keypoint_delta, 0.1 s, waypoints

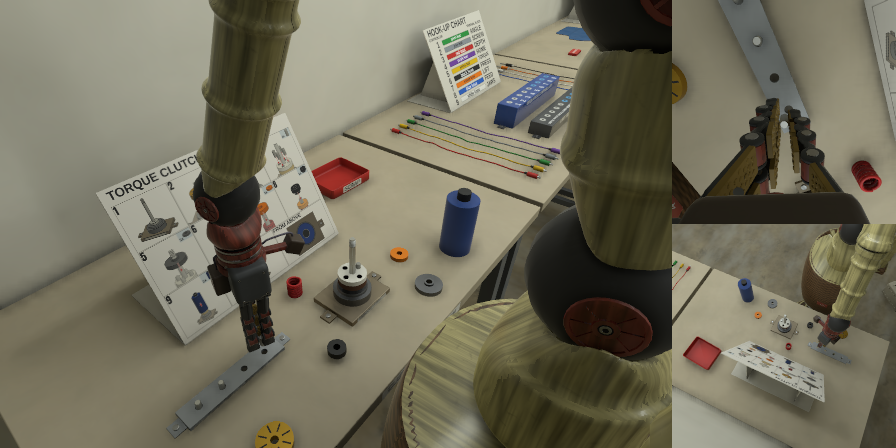R -140 573 466, 1 100 1, -47 0 88, 8. Base. Camera 638, -1 60 80, 100 2 0

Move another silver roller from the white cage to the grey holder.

R476518478492500505500500490 B501500500
